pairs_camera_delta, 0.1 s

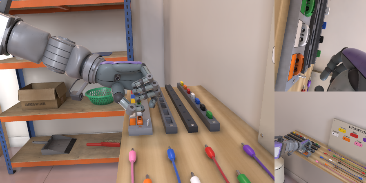R 25 37 432, 51 68 -53, 84 -26 48, 0, tips 18 34 104, 18 62 104, 7 36 86, -8 32 78, -18 32 70. Base. Camera 212, -5 -96 -28

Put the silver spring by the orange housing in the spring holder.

position x=-1 y=+3 z=-2 rotation rx=+8.8 ry=+3.6 rz=+4.0 thumb thumb_x=+0 thumb_y=+0 thumb_z=+0 index index_x=+0 index_y=+0 index_z=+0 middle middle_x=+0 middle_y=+0 middle_z=+0 ring ring_x=+0 ring_y=+0 ring_z=+0 little little_x=+0 little_y=+0 little_z=+1 | base forward=+0 left=+0 turn_left=+0.0
